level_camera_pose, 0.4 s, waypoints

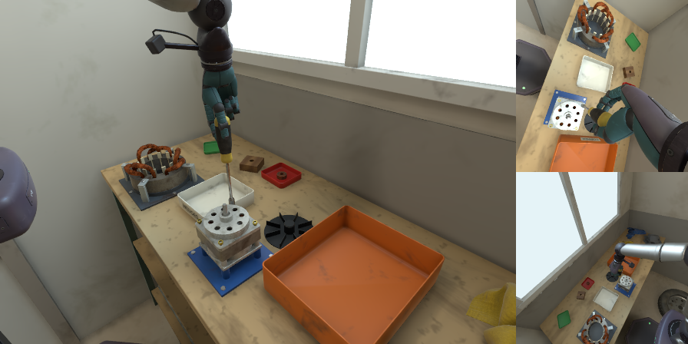R -87 244 567, 20 89 -41, -28 46 84, 29, tips 14 26 124, 23 70 125, 6 70 125, -10 42 57, -22 42 52. Base. Camera 1360, -3 51 86, 100 5 0
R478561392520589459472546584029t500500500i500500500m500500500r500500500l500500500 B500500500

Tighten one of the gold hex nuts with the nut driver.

R479561391470588463566547559014t503524492i498485496m500485494l500500499
